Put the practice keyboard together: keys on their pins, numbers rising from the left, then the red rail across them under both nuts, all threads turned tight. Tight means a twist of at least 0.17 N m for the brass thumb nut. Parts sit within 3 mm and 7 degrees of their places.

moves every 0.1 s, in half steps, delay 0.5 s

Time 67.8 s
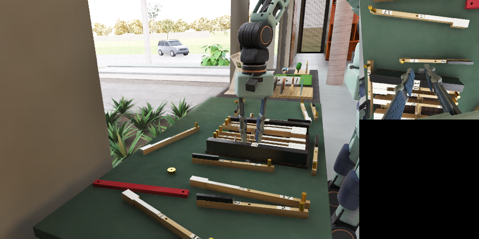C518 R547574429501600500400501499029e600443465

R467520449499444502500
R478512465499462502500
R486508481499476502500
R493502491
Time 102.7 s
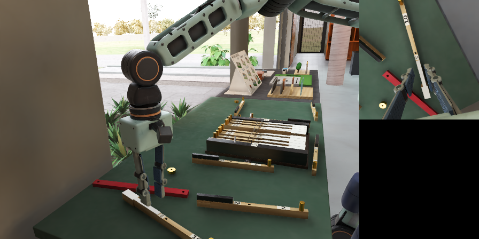C518 R479584380500600500429500429029e553479412

R502522499
R500514500
R500508500
hold
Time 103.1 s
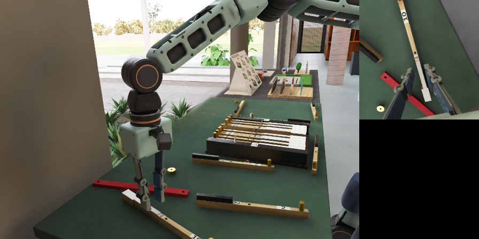C518 R479588381500600500429500429029e553481412

hold
R500500500500500500471
hold
hold
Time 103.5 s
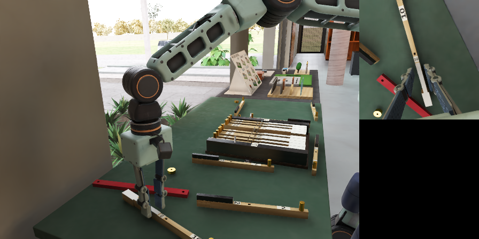C518 R479592381500600500429500429029e552484411

hold
hold
hold
hold
